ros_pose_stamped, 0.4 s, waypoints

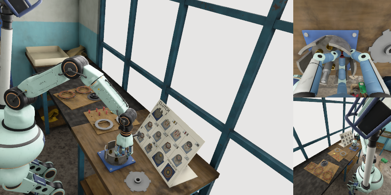R 369 -428 48, 2 2 -100, -50 -87 -2, 8, tips 0 -12 146, 10 6 145, -11 6 145. Base. Camera -160 -1184 922, 56 68 -48, 81 -57 15
pose: {position: {x: 0.3685, y: -0.4281, z: 0.0484}, orientation: {x: -0.966, y: 0.258, z: -0.006, w: 0.010}}
gripper: {position: 0.0077}
thumb: {thumb_x: 0.0000, thumb_y: -0.0116, thumb_z: 0.1455}
index: {index_x: 0.0103, index_y: 0.0057, index_z: 0.1452}
middle: {middle_x: -0.0107, middle_y: 0.0059, middle_z: 0.1451}
base: {forward: 0.0000, left: 0.0000, turn_left: 0.000}

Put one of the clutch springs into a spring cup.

pose: {position: {x: 0.3684, y: -0.4281, z: 0.0484}, orientation: {x: -0.966, y: 0.258, z: -0.006, w: 0.010}}
gripper: {position: 0.0158}
thumb: {thumb_x: 0.0000, thumb_y: -0.0167, thumb_z: 0.1461}
index: {index_x: 0.0147, index_y: 0.0080, index_z: 0.1457}
middle: {middle_x: -0.0152, middle_y: 0.0082, middle_z: 0.1456}
base: {forward: -0.0001, left: -0.0002, turn_left: 0.000}
